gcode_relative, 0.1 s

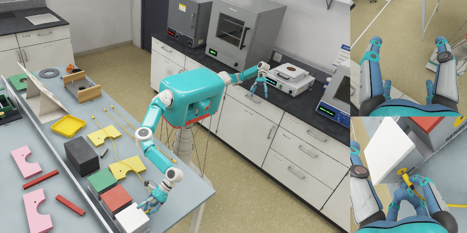R 555 -674 49, 8 -72 -69, -9 68 -73, 67, tips 0 -98 105, 10 0 124, 0 -17 79, -10 0 124. L 240 449 189, 51 -59 -62, -43 -80 40, 126, tips 0 73 123, 73 0 123, 0 -73 123, -73 0 123. Base. Camera 1181 -1077 1214, -61 50 -61, 58 81 8

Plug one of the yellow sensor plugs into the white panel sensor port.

T1 G91 G1 X0.1 Y-1.3 Z0.1
